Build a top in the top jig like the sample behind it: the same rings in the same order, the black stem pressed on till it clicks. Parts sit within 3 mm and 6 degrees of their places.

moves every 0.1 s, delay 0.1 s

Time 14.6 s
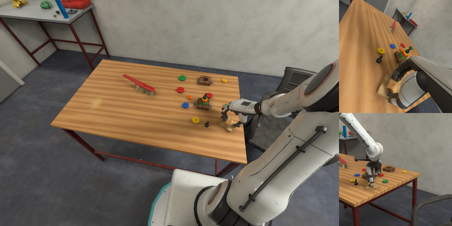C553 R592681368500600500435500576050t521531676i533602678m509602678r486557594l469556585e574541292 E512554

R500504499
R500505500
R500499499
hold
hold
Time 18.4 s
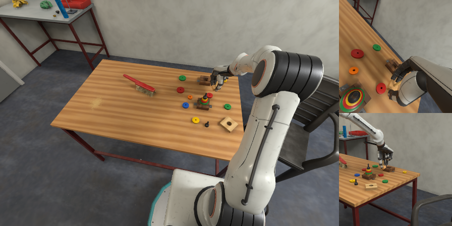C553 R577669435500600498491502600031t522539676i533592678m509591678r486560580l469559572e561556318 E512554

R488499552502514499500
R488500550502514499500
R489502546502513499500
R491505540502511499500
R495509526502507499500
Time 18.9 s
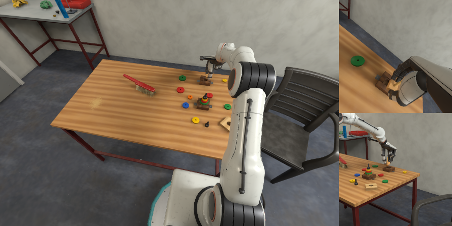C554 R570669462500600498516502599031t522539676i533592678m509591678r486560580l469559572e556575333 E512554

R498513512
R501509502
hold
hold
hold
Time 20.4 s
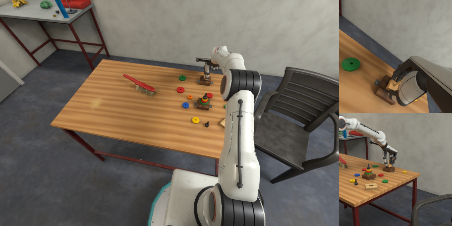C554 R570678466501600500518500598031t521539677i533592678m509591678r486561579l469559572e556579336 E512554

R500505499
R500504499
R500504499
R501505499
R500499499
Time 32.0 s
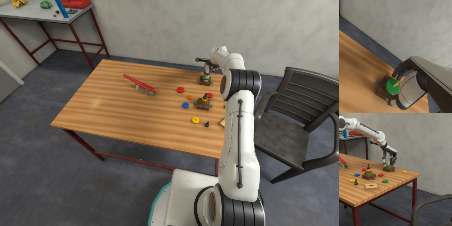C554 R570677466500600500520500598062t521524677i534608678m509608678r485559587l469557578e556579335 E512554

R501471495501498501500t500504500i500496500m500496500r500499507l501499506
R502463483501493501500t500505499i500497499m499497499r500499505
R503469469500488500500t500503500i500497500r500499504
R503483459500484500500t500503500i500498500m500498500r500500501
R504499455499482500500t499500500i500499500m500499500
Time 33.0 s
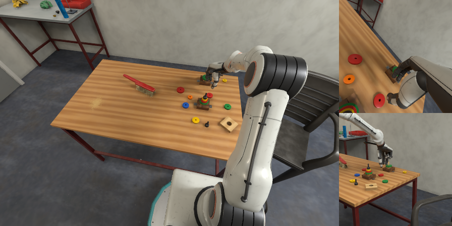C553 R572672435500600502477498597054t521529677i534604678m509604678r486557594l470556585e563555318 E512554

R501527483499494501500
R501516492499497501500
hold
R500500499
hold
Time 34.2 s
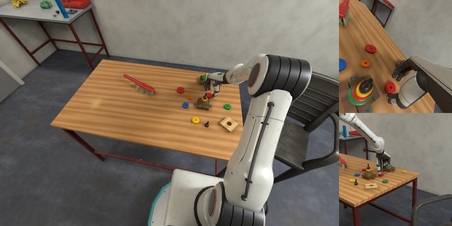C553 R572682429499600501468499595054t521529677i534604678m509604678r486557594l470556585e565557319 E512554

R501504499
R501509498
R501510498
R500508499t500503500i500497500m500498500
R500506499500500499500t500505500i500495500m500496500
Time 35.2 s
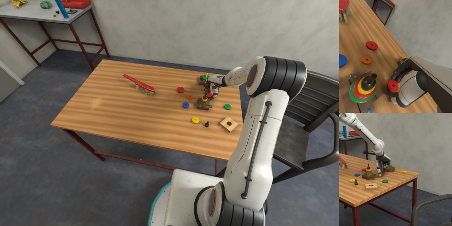C553 R573687429500600500468500595041t521533677i534595678m509596678r486557594l470556585e565560321 E512554

Rt500507499i500495500m500496500
Rt500502499i500501500m500496500
Rt500504499i499498499m501500500
Rt500509498i499497499m500499499r500500498l501500498
Rt501513498i499494499m500498499r500500496l501500496
Rm500496499r500500496
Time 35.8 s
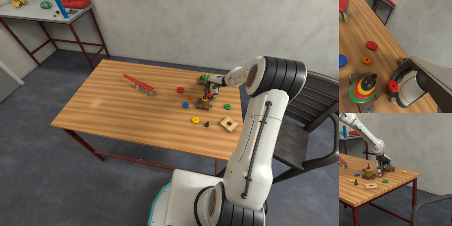C553 R573687429500600500468500595039t521534677i534593678m509594678r486557592l470556583e565560321 E512554

R500499500r500500496l501501496
R500489503r500500496l501501496
R499477507r500501496
R499465517r500501496l500501497
R498462527r500501496l500501497
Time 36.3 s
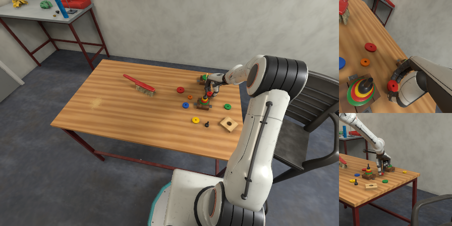C553 R572681431500600500468500595037t521535677i534593678m509594678r486557586l470557577e564558320 E512554

R498465536
R497469540r500501497l500501497
R497474542
R497477544501501500500r499502498l500501498
R497483542
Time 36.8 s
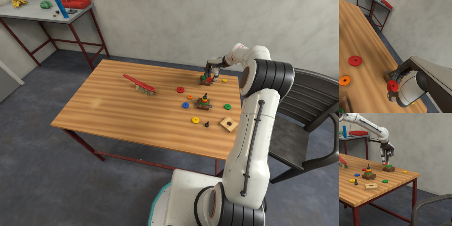C553 R571664452500600499468501595037t521535677i534594678m509594678r486558581l469559573e563569329 E512554

R497489536
R498499524r500502499
R499508512
R500509503
hold
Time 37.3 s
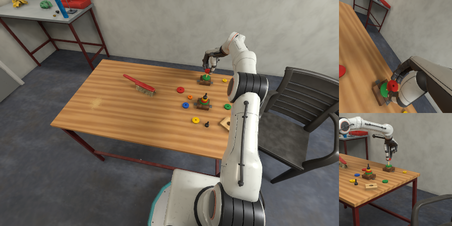C554 R570664466500600499469501595037t521535677i534594678m509594678r486561580l469559572e563584336 E512554

R501499499
hold
hold
R500499499
R500499499
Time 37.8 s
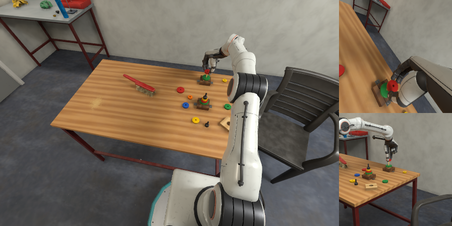C554 R570664466500600500469500595037t521535677i534594678m509594678r486561579l469559572e564583336 E512554

R499501499
R499503499
R500504499
R500505499
R500505499
R500505498
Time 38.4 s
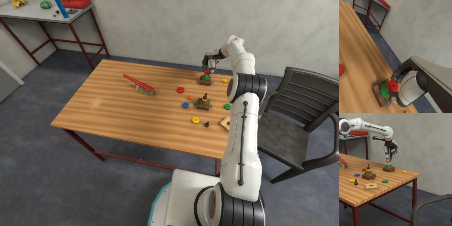C554 R570667466500600500469500595037t521535677i534594678m509594678r486561579l469559572e564584337 E512554

R500505499
R500504499
R500504499
R500504499
R501505499
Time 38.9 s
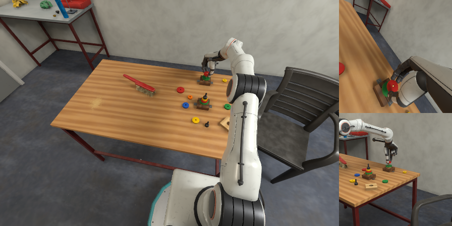C554 R570670466500600500469500595037t521535677i534594678m509594678r486561579l469559572e564585337 E512554

R501505499
R500504499t502510498m499495498
R500504499
R500505499
R500505499
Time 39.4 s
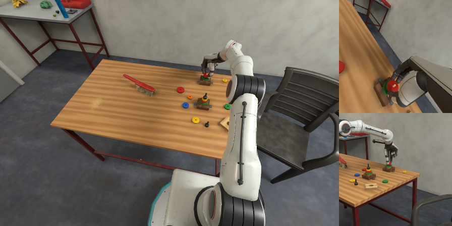C554 R570673466500600500469500595037t522535677i534594678m508594677r486561579l469559572e564586337 E512554

R500504499
R500504499
R500505498
R500506498
R500499499
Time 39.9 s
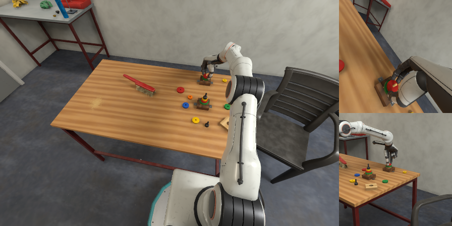C553 R570675466500600501469499595037t522535677i534593678m508593677r486561579l469559572e564587338 E512554

hold
Rt500510498m500497499
hold
hold
hold
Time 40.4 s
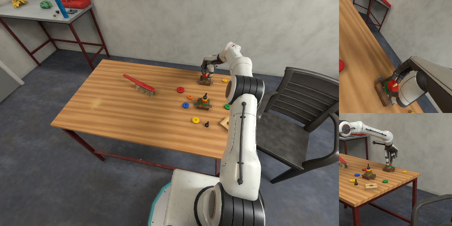C554 R570675466500600500469500595037t522535677i534593678m508594677r486561579l469559572e564587338 E512554

R500498498t500508499i499495499
Rt500503500i500498500m500499500
Rt500499500i500501500m500501500
hold
Rt500498500i500502500m500502500
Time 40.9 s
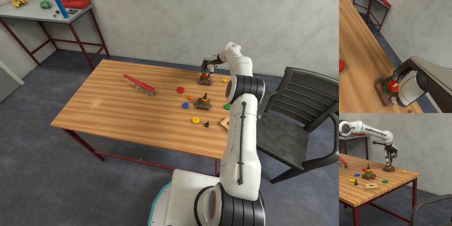C554 R570675466500600500469500595040t521533677i534595679m508595677r486561579l469559572e564587337 E512554

Rt500498500i500503500m500503500
Rt500496500i500506500m500505500r500499501l500499501
Rt500498499i500506499m500505500r500496504l501498505
Rt500500499r500497509l500498504
R501496499t500505500i500498500m501498501r500498513l501497511
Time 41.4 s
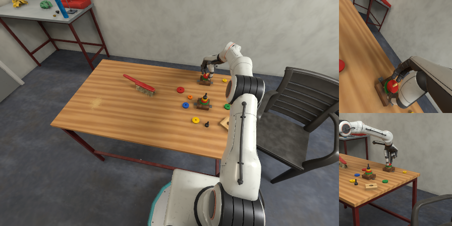C554 R570675466500600500469500595049t521530676i534601678m508601677r486558583l469557575e564587337 E512554

R502487499t500505500i499496500m501499500r500500509l501498508
R505477499500502501500t500501500i500499500r500500505l501499506
R520477500500507501500t500501500i500499500m500499500
R537486501500512500500t500504500i500498500m500496500r500500498l500501499
R547500501500515500500t501500500i500499500m500500501r499500500l500501500
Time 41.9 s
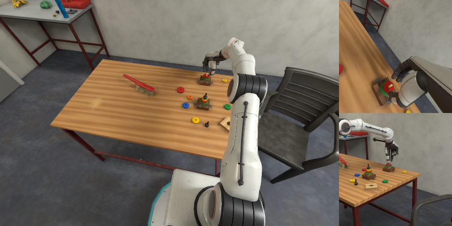C553 R576667466500600500476500597043t521534676i534599678m509599678r486557594l470555584e566585336 E512554

R546510502500516500500t500499500m500501500
R546516502500516500500m500501500r500500501l501500501
R545519501500515500500
R539521501501513499500
R532522501501511499500
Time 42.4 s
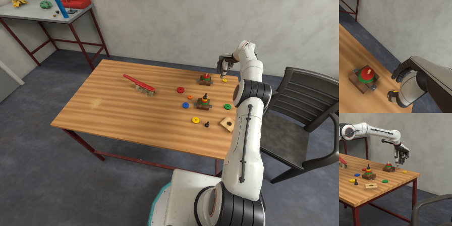C554 R600674468498600500504500600042t521534676i534598678m509598678r486557594l470556585e574595337 E512554

R521519501500507499500
R512515500500504499500
R504508500
hold
R500499499
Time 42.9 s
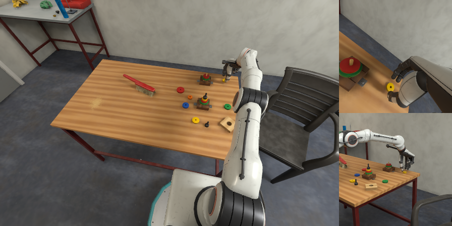C554 R609682468499600500514500599042t521534676i534598678m509598678r486557594l470556585e575603338 E512554

hold
hold
R499504499
R499509499
R499511499
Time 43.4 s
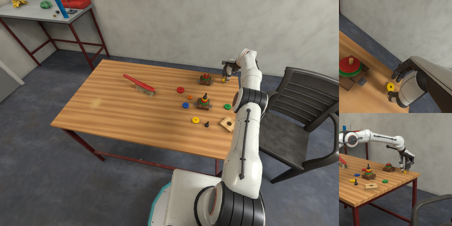C554 R609684468499600500514500599042t521534676i534598678m509598678r486557594l470556585e575603338 E512554

R499508499t500502500i500498500m500497500
R499505499t500504500i500495500m500495500
R500504499m500495500
Rt500504500i500495500m500495500
R500501498i500495500m500495500
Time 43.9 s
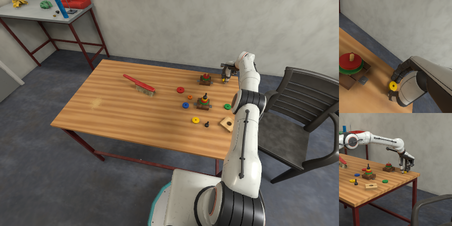C553 R609687468499600500514500599033t522538676i534593678m509592678r486557594l470556585e575605339 E512554

Rt500504500i500495500m500495500
Rt500504500i500495500m500495500
Rt500499500i500495500m500498500
Rt500503499i499499499m500499499
Rt500507498i499499499m500498498r500500497l500500498
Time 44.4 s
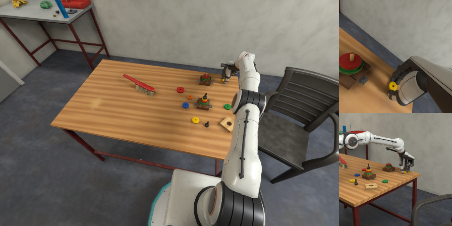C553 R609687468499600500514500599028t522539677i534587678m509588678r486557594l470556585e575605339 E512554

Rt500511498i499498499m500496498r500500496l500500496
Ri500496499r500500496l501500496
Rr500500496l501501496
R499499499t500510498i499495499m500495499r500500496l501501496
R494491499r500501496
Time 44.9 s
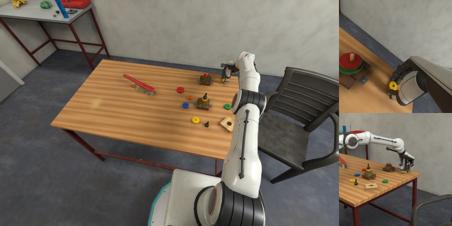C553 R608687468499600500514500599026t522541676i534588678m509588678r486557587l470557578e575605339 E512554

R486480499500498500500r500501496l500501497
R475469498501496500500
R465467497500495500500r500501496l500501497
R459468497500494500500
R459471496500494500500r499501497l500501497
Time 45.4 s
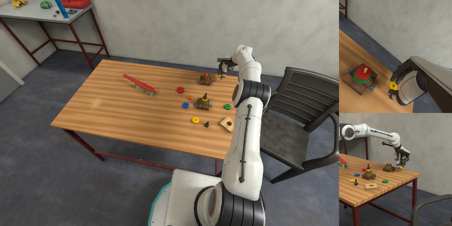C554 R594674468499600501507499600025t522541676i534588678m509588678r486558582l470558574e569588337 E512554

R458472496500494500500
R457473497499494500500r499502498l500501499
R459478497499494500500
R463484497500495500500
R478497497500497500500
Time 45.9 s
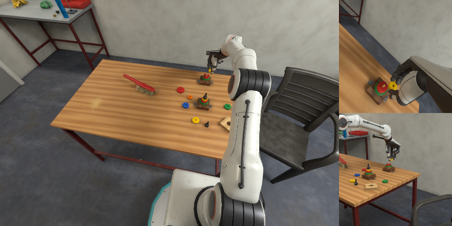C554 R572661466500600501496499600025t522541676i534588678m509588678r485560579l469560572e560576333 E512554

R491508498
R499509499
R500503499
R501498499500499501500
hold
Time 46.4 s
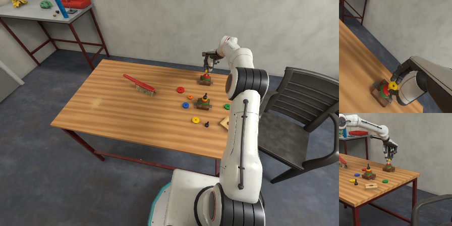C554 R570664466500600500494500600025t522541676i534588678m509588678r485560579l469560572e560576334 E512554

hold
R500500499
R500501498
R500503498
R500504498
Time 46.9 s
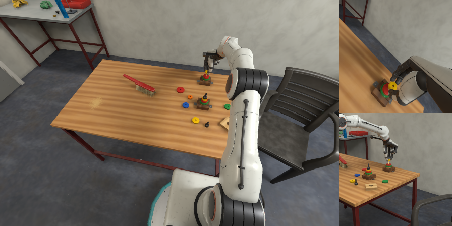C554 R570665466500600500494500600025t522541676i534588678m509588678r485560579l469560572e560577334 E512554

R500505498
R500505499
R501504499
R501505499
R500505499
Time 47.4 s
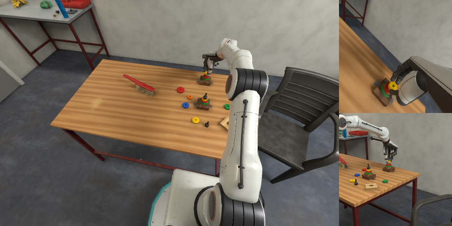C554 R570668466500600500494500600025t522541676i534588678m509588678r485560579l469560572e560578334 E512554

R500505499
R500504499
R500504499
R500504499
R500504499
